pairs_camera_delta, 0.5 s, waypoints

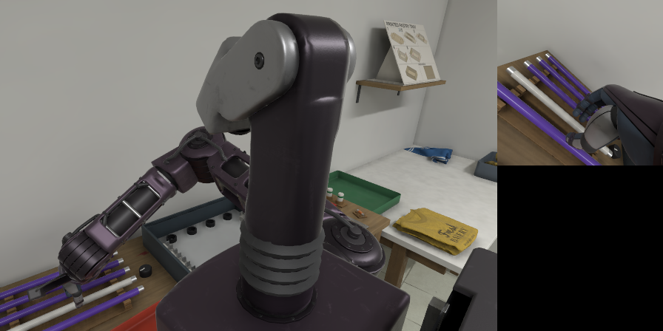R -352 266 657, -9 90 43, -65 -39 66, 24, tips 12 21 104, 20 58 105, 5 58 105, -9 34 56, -18 33 50. Base. Camera 591, 4 -93 -38

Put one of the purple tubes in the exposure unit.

position x=-7 y=+42 z=+11 rotation rx=-0.2 ry=+0.3 rz=+0.3 grip=+1 thumb thumb_x=+0 thumb_y=+0 thumb_z=+0 index index_x=+0 index_y=+0 index_z=+0 middle middle_x=+0 middle_y=+0 middle_z=+0 ring ring_x=+0 ring_y=+0 ring_z=-1 little little_x=+0 little_y=+0 little_z=+0 | base forward=+0 left=+0 turn_left=+0.0
